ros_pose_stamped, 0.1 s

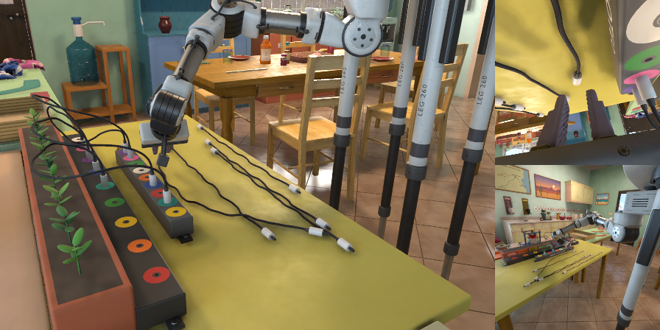R 772 -129 60, -13 -73 -67, 99 -17 0, 23. Base. Camera 1079 862 434, -46 -80 -38, -87 49 1
pose: {position: {x: 0.7722, y: -0.1288, z: 0.0595}, orientation: {x: 0.697, y: 0.589, z: -0.313, w: 0.261}}
gripper: {position: 0.0228}
base: {forward: 0.0000, left: 0.0000, turn_left: 0.000}

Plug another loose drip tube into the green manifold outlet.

pose: {position: {x: 0.7715, y: -0.1482, z: 0.0437}, orientation: {x: 0.735, y: 0.543, z: -0.328, w: 0.240}}
